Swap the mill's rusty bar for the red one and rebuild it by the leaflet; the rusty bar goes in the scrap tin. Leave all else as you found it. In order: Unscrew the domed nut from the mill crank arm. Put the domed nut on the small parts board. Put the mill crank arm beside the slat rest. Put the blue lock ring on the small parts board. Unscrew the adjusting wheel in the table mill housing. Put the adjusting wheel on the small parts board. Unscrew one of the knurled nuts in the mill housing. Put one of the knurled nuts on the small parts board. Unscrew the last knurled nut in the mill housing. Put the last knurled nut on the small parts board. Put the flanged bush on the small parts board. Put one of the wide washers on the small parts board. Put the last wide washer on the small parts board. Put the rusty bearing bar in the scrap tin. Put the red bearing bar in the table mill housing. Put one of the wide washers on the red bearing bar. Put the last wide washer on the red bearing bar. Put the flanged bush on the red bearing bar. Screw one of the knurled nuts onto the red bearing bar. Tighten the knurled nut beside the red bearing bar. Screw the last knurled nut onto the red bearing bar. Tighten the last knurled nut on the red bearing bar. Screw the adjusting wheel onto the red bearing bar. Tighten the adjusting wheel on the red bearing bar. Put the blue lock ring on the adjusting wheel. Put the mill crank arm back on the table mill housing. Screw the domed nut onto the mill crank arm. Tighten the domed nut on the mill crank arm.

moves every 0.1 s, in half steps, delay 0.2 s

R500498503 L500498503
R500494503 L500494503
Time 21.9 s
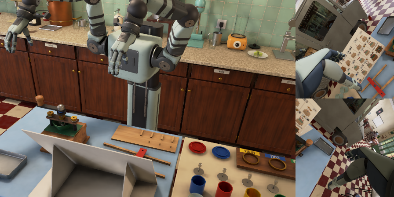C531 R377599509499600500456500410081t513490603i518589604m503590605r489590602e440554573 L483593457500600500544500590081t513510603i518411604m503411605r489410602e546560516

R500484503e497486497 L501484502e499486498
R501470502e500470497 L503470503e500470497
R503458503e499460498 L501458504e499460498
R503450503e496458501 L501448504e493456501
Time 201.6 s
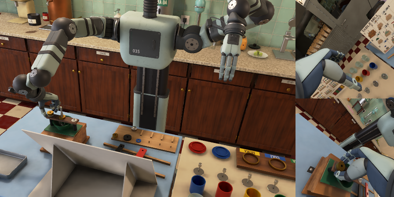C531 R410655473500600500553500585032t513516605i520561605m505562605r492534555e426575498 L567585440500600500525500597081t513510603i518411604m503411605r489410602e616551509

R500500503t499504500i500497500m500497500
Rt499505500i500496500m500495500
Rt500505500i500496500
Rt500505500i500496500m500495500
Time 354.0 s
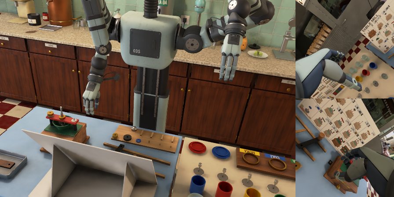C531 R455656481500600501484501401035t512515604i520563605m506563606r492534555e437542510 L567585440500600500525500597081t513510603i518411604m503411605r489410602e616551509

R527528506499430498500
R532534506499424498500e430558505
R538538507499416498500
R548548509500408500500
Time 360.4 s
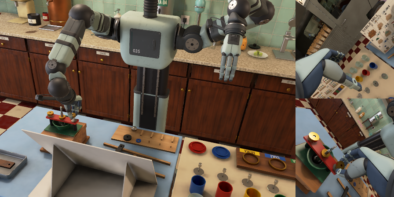C531 R435652466501600500518500598017t513524604i520555605m505552605r491536547e444562497 L568585440500600500525500597081t513510603i518411604m503411605r489410602e616551509

hold
R503500503500500500500
R504502505
R504504505
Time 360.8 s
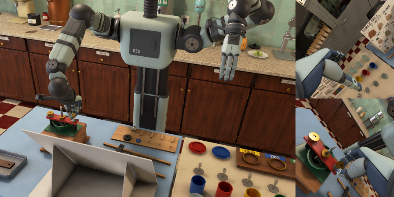C531 R435652466500600500518500598017t513524604i520555605m505552605r491536547e444562497 L567585440500600500525500597081t513510603i518411604m503411605r489410602e616551509

R500506503
R497508503t500514496r500501500
R497506503
R498504504
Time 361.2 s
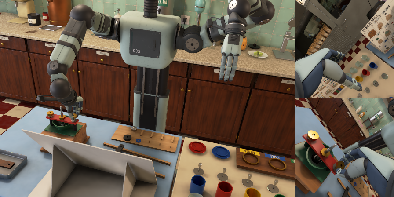C531 R436653466500600500518500598017t513524604i520555605m505552605r491536547e445562496 L568585440500600500525500597081t513510603i518411604m503411605r489410602e616551509

hold
hold
hold
R498502501
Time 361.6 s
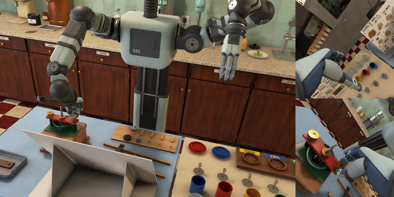C531 R436654466500600500518500598017t512524604i520555605m505552605r491536547e445563496 L567585440500600500525500597081t513510603i518411604m503411605r489410602e616551509

R498506501500502500500
R500506503500516500500
R498502501500534500500
R497502503500566500500
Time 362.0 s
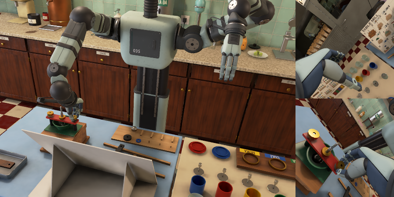C531 R436655466500600500520500598017t512524604i520555605m505552605r491536547e444564496 L568585440500600500525500597081t513510603i518411604m503411605r489410602e616551509

R498502504500594500500
R500502503500606500500
R500502503500608500500
R501502504500608500500
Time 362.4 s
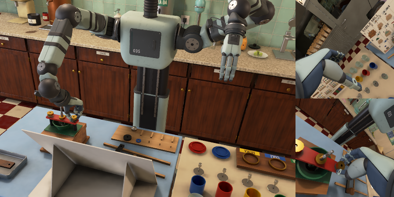C531 R436655466500600500575500566017t511524604i520554605m505552605r491536547e425562503 L567585439500600500525500597081t513510603i518411604m503411605r489410602e616551509

R501502504500608500500
R504502505500610500500t504515496i500495499m499492496
R504502505500610500500
R504502505500608500500
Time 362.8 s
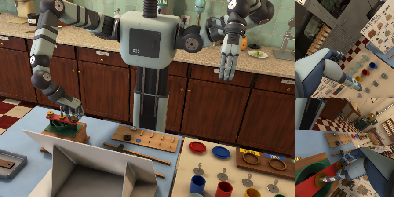C531 R435655466500600500600500501017t510523604i520553604m505551605r491536547e412559513 L567585440500600500525500597081t513510603i518411604m503411605r489410602e616551509

R504502505500608500500
R505502506501608502500
R505502506503608500500
R505502506500602500500
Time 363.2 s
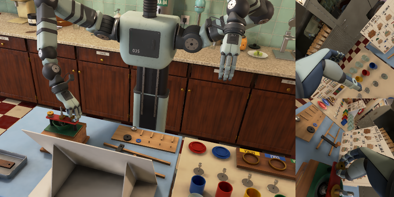C531 R435655466500600500569500428017t510522604i520553605m504551604r491536547e403555526 L567585440500600500525500597081t513510603i518411604m503411605r489410602e616551509

R505502506500594500500t506516495i499497499m500493497e537482470
R505502506500586500500e557482453
R505502506501582502500e579480439
R507500505501578502500
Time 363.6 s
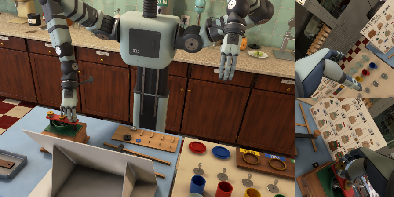C531 R435655466500600500502500400017t510523604i520554605m504552604r491536547e407551525 L567585440500600500525500597081t513510603i518411604m503411605r489410602e616551509

R505500503501578502500t506514496i499494498m500491497
R504502502500582503500
R504500502500586503500
R504500499498596501500
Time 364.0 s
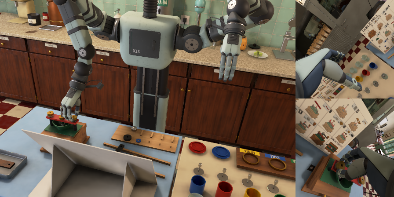C531 R435655467500600501445501416017t511524604i520555605m504552605r491536547e425547513 L567585440500600500525500597081t513510603i518411604m503411605r489410602e616551509

R503502497498604501500
R502500499498608501500
R500500497498610501500
R500500497500610503500
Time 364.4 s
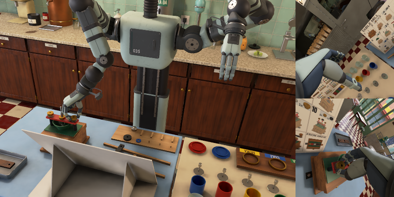C531 R435655467500600500403500474017t512524604i520555605m504552605r491536547e443551503 L567585440500600500525500597081t513510603i518411604m503411605r489410602e616551509

R500500497501608502500e534548472
R497500497498608501500e536544477
R497500497498608501500e528546481
R496500498498608501500e514548482
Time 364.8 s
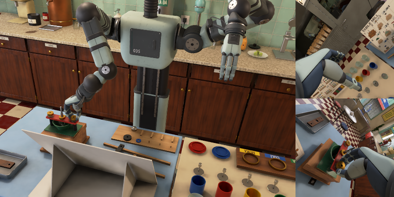C531 R436655467500600501415500553017t512524604i520555605m504552605r491536547e450560497 L568585440500600500525500597081t513510603i518411604m503411605r489410602e616551509

R496500498498608501500
R496500498498608501500e472540490
R494500500498608501500
R494502502498608501500t502513497i499492498e413518510
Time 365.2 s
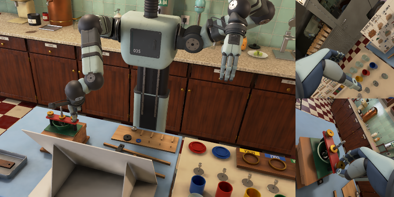C531 R437656467500600500481500598017t513524604i520555605m504552605r491536547e452570493 L568585440500600500525500597081t513510603i518411604m503411605r489410602e616551509

R495502504498596501500e401508520
R495500504500556500500
hold
hold
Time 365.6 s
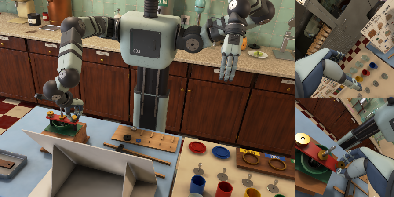C531 R436655466500600500550500586017t512524604i520555605m504552605r491536547e435573495 L567585440500600500525500597081t513510603i518411604m503411605r489410602e616551509

hold
R497502503t502509498i499495499m500494498
R495502504500496500500t500502500i500499500m500499500
R495502504500494500500t499499500i500501500m500501500
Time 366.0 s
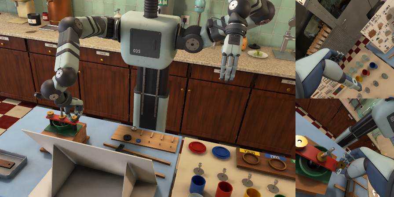C531 R436655466500600500553500585017t512524604i520555605m504552605r491536547e432574496 L568586439499600500525500597081t513510603i518411604m503411605r489410602e616551509

R497502503t500499500
R497502503498496501500i500501500m500501500
R497502503499488498500t500499500i500501500m500501500
R497500503499450498500t500496500i500503500m500503500
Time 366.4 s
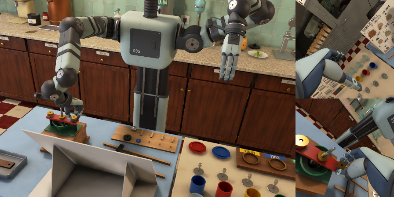C531 R436655466500600501551500586020t512522605i520557605m504554605r491536547e433574495 L568585440500600500525500597081t513510603i518411604m503411605r489410602e616551509

R497498503500412500500t500494500i500507500m500508500r500499503
R500496503500394500500t501495500i500507500m501508499r501498505
R500496503500392500500i500504500m501507499r501498506
R498498504500392500500i500499500m501502500r500498506
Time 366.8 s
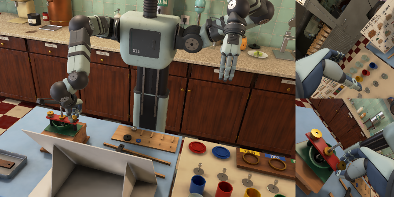C531 R436656466500600500507500600029t512519605i520562605m504559606r491536548e444571494 L567585440500600500525500597081t513510603i518411604m503411605r489410602e616551509

R497498505500392500500i500497500m501499500r500499504e562450520
R497498505500392497500
R498500504500392497500r500500501e511458522
R500500503500392500500m500499500e482464519
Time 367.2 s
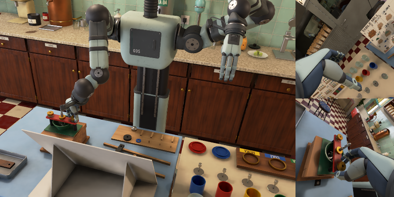C531 R436656466500600500424500565033t512517605i520562605m506563605r492534555e461558497 L567585440500600500525500597081t513510603i518411604m503411605r489410602e616551509

R498498501500392500500
R498498501499392498500
R500498503499392498500
R500498503499392498500
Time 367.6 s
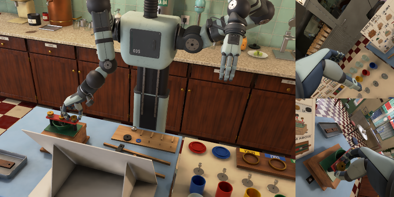C531 R436656466500600501400500498032t512517605i520561605m506562605r492534555e459551501 L567585439500600500525500597081t513510603i518411604m503411605r489410602e616551509

R500500503499394498500
R500500503499404498500
R498498501499414498500
R497500500499420498500
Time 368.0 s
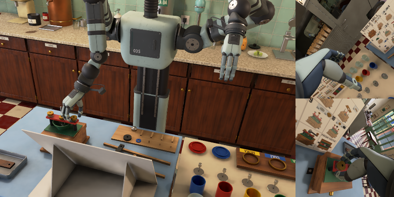C531 R436656467500600501438500421032t512517605i520561605m506562605r492534555e450542508 L568585440500600500525500597081t513510603i518411604m503411605r489410602e616551509

R498500501499420498500
R498498501499420498500
R498498501500416497500
R498500501500406497500
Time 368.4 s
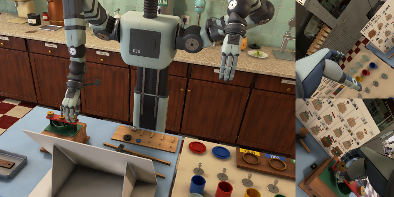C531 R436655466500600500494500400032t512517605i520561605m506562605r492534555e427542515 L567585440500600500525500597081t513510603i518411604m503411605r489410602e616551509

R498500501499396498500
R497500500499392498500
R498500501500390500500
R498498501500388500500
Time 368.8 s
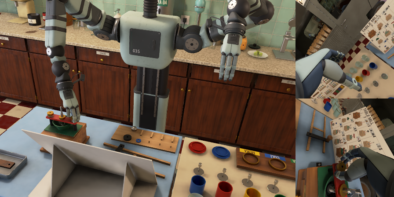C531 R436655466500600500555500417032t512517605i520561605m506562605r492534555e416546520 L567585440500600500525500597081t513510603i518411604m503411605r489410602e616551509

R498498501499390498500
R498500504499390498500
R498500504500390500500
R500500503500392500500
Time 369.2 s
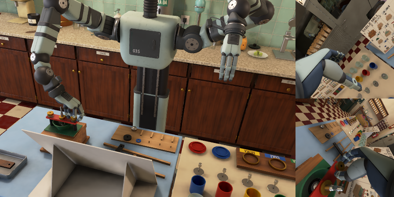C531 R435655466500600499599500485032t512517605i520561605m506562605r492534555e416554513 L567585439500600500525500597081t513510603i518411604m503411605r489410602e616551509

R501500504502392499500
R498498504501392502500
R498498504500392500500
R500498503500392500500
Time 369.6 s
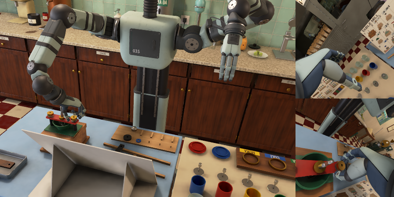C531 R435655466500600500578500563032t512517605i520561605m506562605r492534555e425564502 L567585440500600500525500597081t513510603i518411604m503411605r489410602e616551509

R500498503500412500500
R500498503500456500500
hold
hold
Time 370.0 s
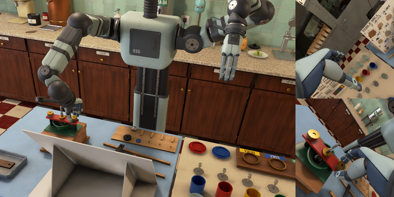C531 R436655466500600500518500598032t512517605i520561605m506562605r492534555e442569494 L568586439500600500525500597081t513510603i518411604m503411605r489410602e616551509

hold
hold
R501498504
hold
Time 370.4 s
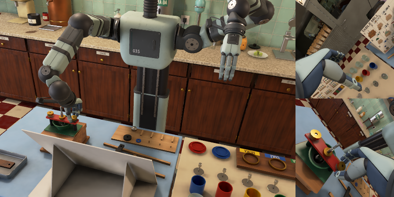C531 R435655466500600500518500598032t512517605i520561605m506562605r492534555e443569494 L567585440500600500525500597081t513510603i518411604m503411605r489410602e616551509

R500500506
hold
hold
hold
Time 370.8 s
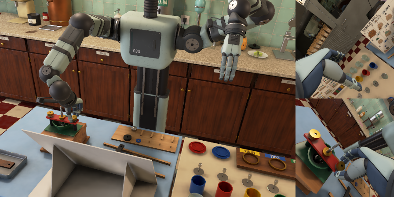C531 R435655466500600500518500598032t512517605i520561605m506562605r492534555e443569494 L568585440500600500525500597081t513510603i518411604m503411605r489410602e616551509

Rt500504500i500497500m500497500
Rt500505500i500495500m500495500
Rt500505500
Rt500505500i500495500m500495500
Rt500505500i500495500m500495500
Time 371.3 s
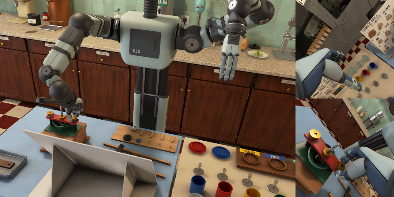C531 R435655466500600500518500598026t513520605i520558605m506558605r492534555e443569494 L567585440500600500525500597081t513510603i518411604m503411605r489410602e616551509

Ri500495500m500495500
Rt500502499i499499499m500499499
Rt501510497i499496499m499496498r500500499
Rt502518494i499493497m499493496r500500497
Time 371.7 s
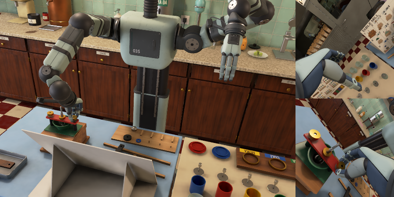C531 R435655467500600500518500598020t513522605i520554606m506555606r492534555e443569494 L567585440500600500525500597081t513510603i518411604m503411605r489410602e616551509

Rt502520493i499491497m499490496
R500498503500520500500i499490497
R501500504500564500500r500500498
R501500504500598500500r500500498
R500498503500608500500r500500498
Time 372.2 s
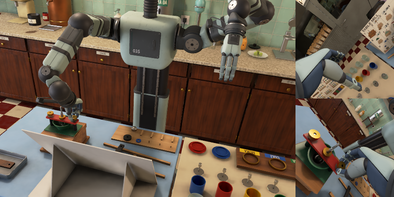C531 R435655466500600500524500597017t513525604i521554605m505555605r492534552e442569495 L568585439500600500525500597081t513510603i518411604m503411605r489410602e616551509

R500498503500610500500
R503498503500610500500r500501498
R503498503500610500500
R503498503500608500500
